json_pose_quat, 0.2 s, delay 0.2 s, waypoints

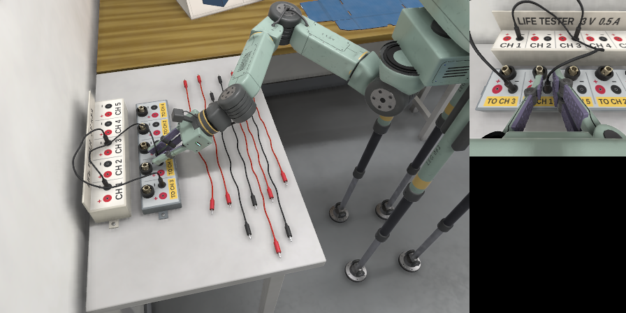R 854 88 59, 82 7 -56, 9 -100 0, 17. Base. Camera 728 667 772, -7 -61 -79, -99 12 0
{"arm": {"position": [0.854, 0.088, 0.059], "rotation": [0.021, -0.883, -0.038, -0.467], "gripper": 0.017}, "base": [0.000, 0.000, 0.000]}

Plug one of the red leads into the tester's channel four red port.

{"arm": {"position": [0.834, 0.090, 0.079], "rotation": [-0.002, -0.895, 0.006, -0.445], "gripper": 0.020}}
